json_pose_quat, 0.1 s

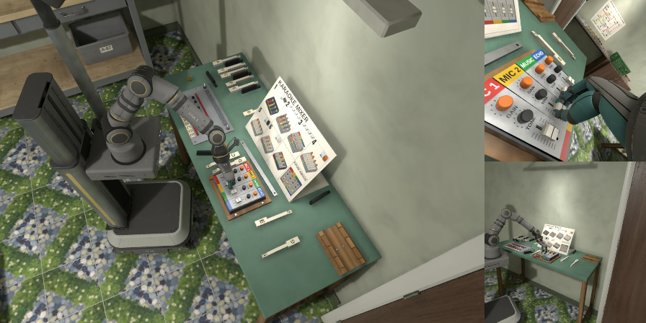R 489 -180 59, 0 -1 -100, 28 -96 1, 8, tips 10 28 104, 22 47 106, 6 50 105. Base. Camera 497 -791 1247, 3 51 -86, 100 -5 1
{"arm": {"position": [0.489, -0.180, 0.059], "rotation": [0.003, 0.990, 0.144, 0.000], "gripper": 0.008, "thumb": [0.010, 0.028, 0.104], "index": [0.022, 0.047, 0.106], "middle": [0.006, 0.050, 0.105]}, "base": [0.000, 0.000, 0.000]}

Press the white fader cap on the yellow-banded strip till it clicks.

{"arm": {"position": [0.488, -0.179, 0.053], "rotation": [0.002, 0.990, 0.139, -0.002], "gripper": 0.000, "thumb": [0.016, 0.052, 0.094], "index": [0.017, 0.034, 0.100], "middle": [0.005, 0.039, 0.100]}}
